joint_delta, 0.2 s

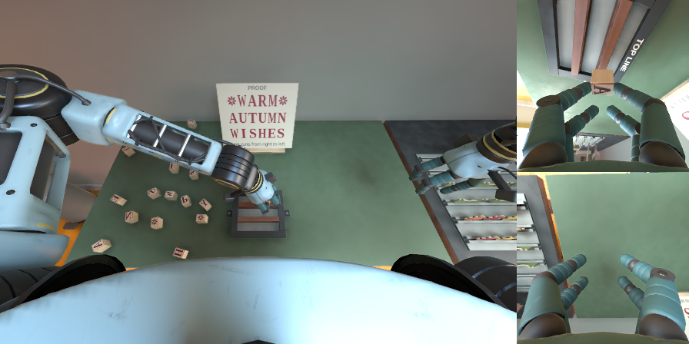R joints 122 110 -110 128 -92 104 110, 307 -430 194, 0 0 -100, 0 100 0, 44, tips 19 -30 131, 19 30 131, -19 30 131, -19 -30 131. L joints 96 26 -112 130 67 -53 -51, 314 -35 101, 12 -37 -92, 95 30 1, 26, tips 18 20 130, 19 -22 131, -19 -13 129, -19 13 129. Torso joints 698. Base. Head 0 60. Camera 119 -2 581, 50 0 -87, 0 -100 0

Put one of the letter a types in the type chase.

R500500500501501500501500t500500500i500500500m500500500r500500500 L480432495448554546337485t500495499i500508497m500500500r500500500 B500500500 E501500
